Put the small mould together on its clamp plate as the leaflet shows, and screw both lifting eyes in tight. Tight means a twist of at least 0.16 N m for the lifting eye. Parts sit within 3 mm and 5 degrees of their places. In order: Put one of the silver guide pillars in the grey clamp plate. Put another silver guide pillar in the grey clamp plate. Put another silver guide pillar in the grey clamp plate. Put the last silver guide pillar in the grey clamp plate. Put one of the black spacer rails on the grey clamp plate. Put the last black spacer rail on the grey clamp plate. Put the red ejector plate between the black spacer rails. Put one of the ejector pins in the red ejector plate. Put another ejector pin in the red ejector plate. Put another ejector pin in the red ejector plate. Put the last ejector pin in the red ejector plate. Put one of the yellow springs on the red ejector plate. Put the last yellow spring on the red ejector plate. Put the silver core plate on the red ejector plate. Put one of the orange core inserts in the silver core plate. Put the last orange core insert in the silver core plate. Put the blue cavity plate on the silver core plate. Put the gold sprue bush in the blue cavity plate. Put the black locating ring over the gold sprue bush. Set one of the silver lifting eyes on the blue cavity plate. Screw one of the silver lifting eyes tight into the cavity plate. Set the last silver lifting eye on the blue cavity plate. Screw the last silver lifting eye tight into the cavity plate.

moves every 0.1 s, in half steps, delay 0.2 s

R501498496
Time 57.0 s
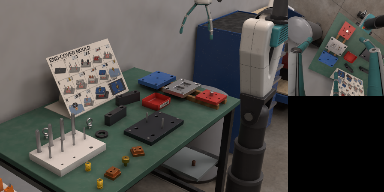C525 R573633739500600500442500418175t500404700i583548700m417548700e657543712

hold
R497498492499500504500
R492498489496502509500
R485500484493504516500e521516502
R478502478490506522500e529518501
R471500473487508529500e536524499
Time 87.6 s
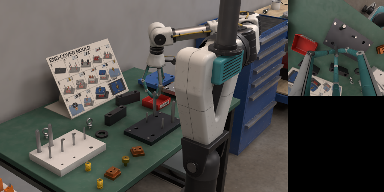C525 R516685659500600500439500421010t500490698i512507699m491505699e605598640

R515500521e506490499
R513502520i479488490m520491491e504490499
R508502510e502494500
Re504500499
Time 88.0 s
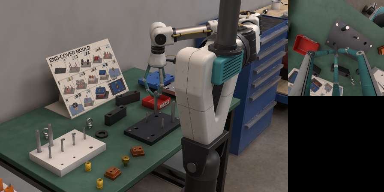C525 R518686663500600500439500421010t500490698i512507699m491505699e606596640

hold
hold
R500494498
hold
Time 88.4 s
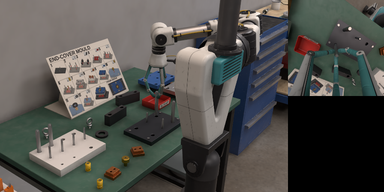C525 R519686663500600500439500421010t500490698i512507699m491505699e606596640

R500498498
R499502496
R501506496
R501508496
R502508498
R500508498
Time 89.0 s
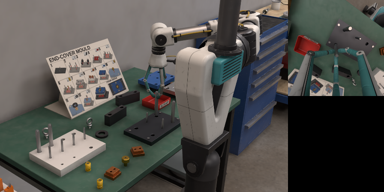C525 R519687663500600500439500421010t500490698i512507699m491505699e606597640

R499508496
R499510496
R501510496
R501510496
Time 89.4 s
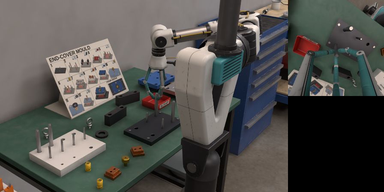C525 R518689664500600500439500421010t500490698i512507699m491505699e606597640

R501508496
R499508496
R499506496
hold
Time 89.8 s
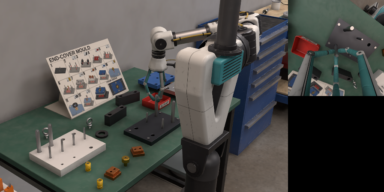C525 R519691663500600500439500421010t500490698i512507699m491506699e605598640

Rt500512496
hold
R502500498
R500496498
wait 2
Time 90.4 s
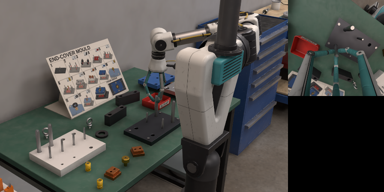C525 R518692663500600500439500421010t500490698i512507699m491505699e605598640

hold
R501496496
hold
R501498496t500511497i480490491m518493493
Rt500505498i491495496m508497497
Rt500500499i501500500m499500500
Rt500499500i501500500m499500500
Rt500498500i501501500m499501500
Rt500498500i501501500m499501500
Rt500496500i503502500m497502500
Rt500491500i507504500m491505500
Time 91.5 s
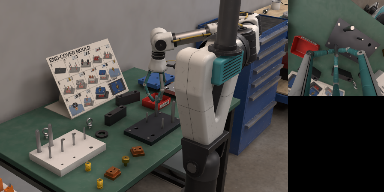C525 R518692663500600500439500421014t500488699i514508699m489506699e605598640

Rt500492501i505503500
Rt500495501
Rm498501500
Rt500499500
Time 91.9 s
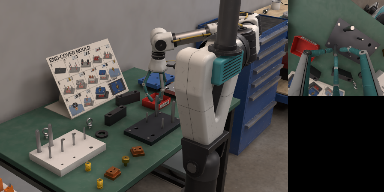C525 R518692663500600500439500421032t500478699i520511699m481511699e605598640

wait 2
R502470498
R502444498
R500418498
R501414496
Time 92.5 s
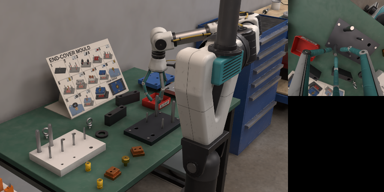C525 R518689664500600500439500421033t500477699i520511699m480512699e606597640

R502436498
R501464496
hold
hold
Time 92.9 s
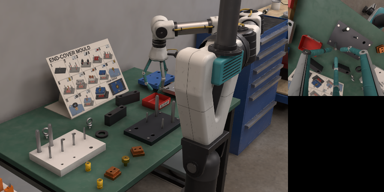C525 R519678663500600500439500421033t500477699i520511699m480512699e607595640

R500496498
hold
B497500500
B489500500
B482500499
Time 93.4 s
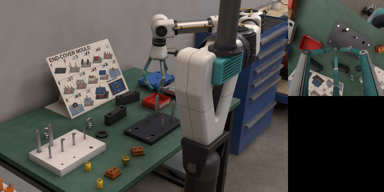C525 R519678663500600500439500421033t500477699i520511699m480512699e607595639

B484500499
hold
hold
hold
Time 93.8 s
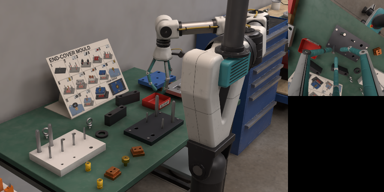C525 R525677659499600500438500421033t500477699i520511699m480512699e612595636

hold
hold
hold
hold
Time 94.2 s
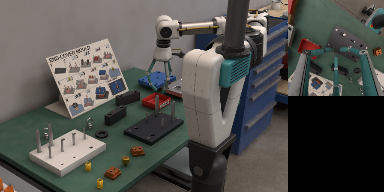C525 R524678660500600500438500421033t500477699i520511699m480512699e612595636

hold
hold
R478496482t500499500i501501500m499500500
R452498468
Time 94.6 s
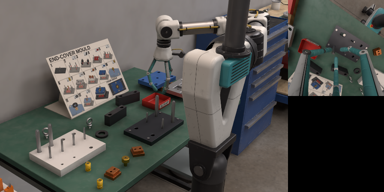C525 R524678660500600500438500421033t500477699i520511699m480512699e612595636

R418498447
R399498432
R387496425
R382496422e398506519
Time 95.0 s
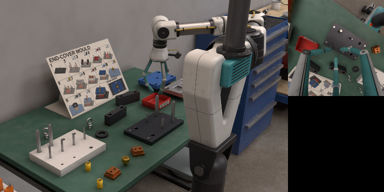C525 R515678655500600500438500421035t500476699i521512699m479512699e603596639

R382498422
R380498422
R382498422
R380496422
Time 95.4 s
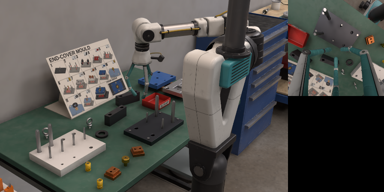C525 R496678643500600500438500421035t500476699i521512699m479512699e585598641

R382496422
R382496422
R382498422e382504477
R382498422
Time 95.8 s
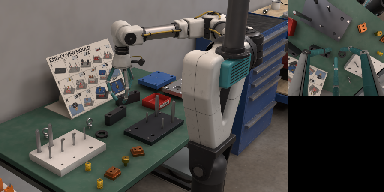C525 R476677630500600500438500421035t500476699i521512699m479512699e564600640

R380498422
R380496422
R382496422500498502500
R382496422
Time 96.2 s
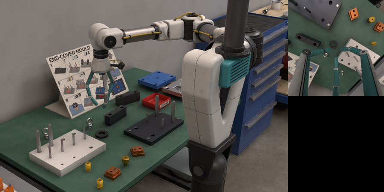C525 R456678618501600500438500421035t500476699i521512699m479512699e543600634

R382498422e382500432
R382498422e385500423
R382498422e387496415
R386498423
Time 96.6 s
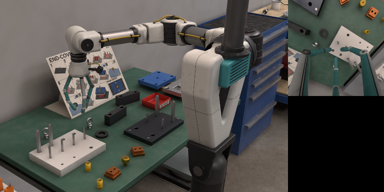C525 R436678605501600500439500421035t500476699i521512699m479512699e523601623

R401502432
R420504446
R449504466
hold
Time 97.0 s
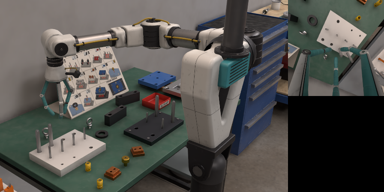C525 R418678593501600500439500421035t500476699i521512699m479512699e507601608

hold
R502498498
hold
R501498496
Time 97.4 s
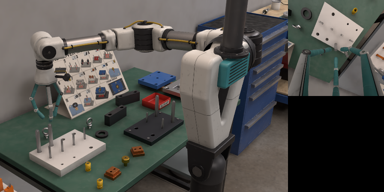C525 R413679591500600500439500421035t500476699i521512699m479512699e505601605

R499506496
R499522496
R500540498
R500552498
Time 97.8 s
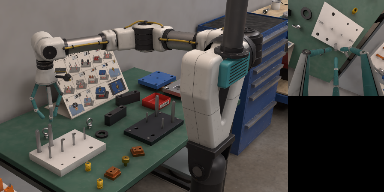C525 R413679590500600500439500421035t500476699i521512699m479512699e505602605

R500556498
R501552496
R501540496
hold
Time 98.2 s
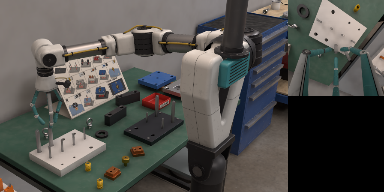C525 R413688591500600500439500421035t500476699i521512699m479512699e504607603

hold
hold
Rt500505500i497498500m504498500
hold
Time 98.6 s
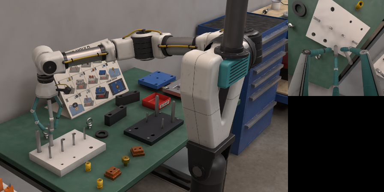C525 R413692591500600500439500421035t500476699i521512699m479512699e504609603

Rt500505500i497498500m504498500
Rt500505500i497498500m504498500
Rt500505500i497498500m504498500
Rt500505500i497498500m504498500
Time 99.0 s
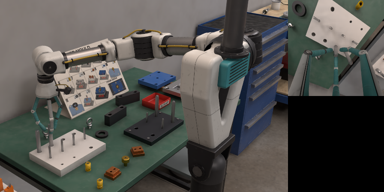C525 R413692591500600500439500421026t500482699i518510699m484510699e504609603

Rt500505500i497498500m504498500
Rt500505500i497498500m504498500
Rt500501500i497498500m504497500
Rt500499500i497498501m499499500
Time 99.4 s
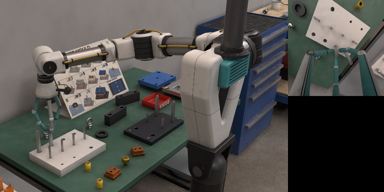C525 R413692591500600500439500421015t500488700i514508699m488508700e504609603

Rt500504499i498499500m503497499
Rt500511496i491495496m511494495
Rt500514495i487493494m516491494
Ri486492494m515491494
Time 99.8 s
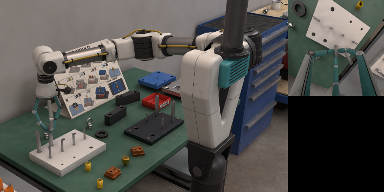C525 R413692591500600500439500421013t500489700i512507700m489507700e504609603

hold
hold
R502480498e496484501
R502462498
R502444498
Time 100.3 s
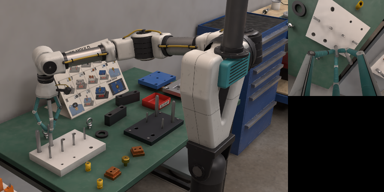C525 R413692590500600500439500421011t500490699i512507699m490507699e504608603

R502432498
R505410497i485491494m515491494
R515394501t500513495i483490492m517490492
R548402512t500515494i481489491m520488491
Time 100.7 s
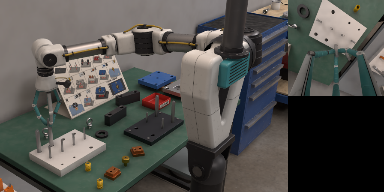C525 R413682591499600500439500421011t500490699i512507699m490507699e505603605

R583426524i480489491e566462575
R614458534500500498500m521488491
R628478539
R636492539
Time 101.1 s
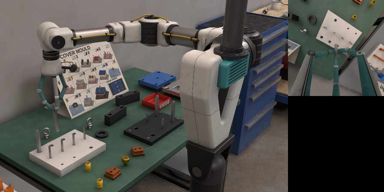C525 R424668594499600500439500421010t500491698i512506699m490506699e514596616

R636496539
R636498539
R635498537
R635498537e627498554
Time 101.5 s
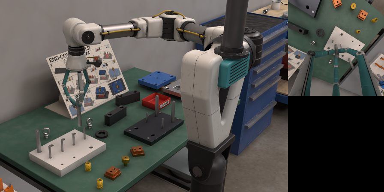C525 R446668602499600500439500421010t500491698i512506699m490506699e534597630

R633496538e627494545
R634496540e636494539
R634496540e638498531
R636496539e638494522
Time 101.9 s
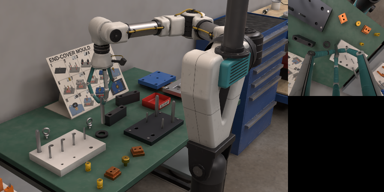C525 R468668609499600500439500421010t500491698i512506699m490506699e556596638

R635496537
R635498537
R633496538
R632498538
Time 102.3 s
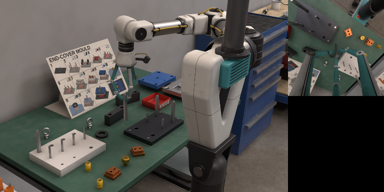C525 R491668616499600500439500421010t500491698i512506699m490506699e579596642

R627508537
R607538531
R581572521t500514496i479489491m522489491
R545590510e546518486
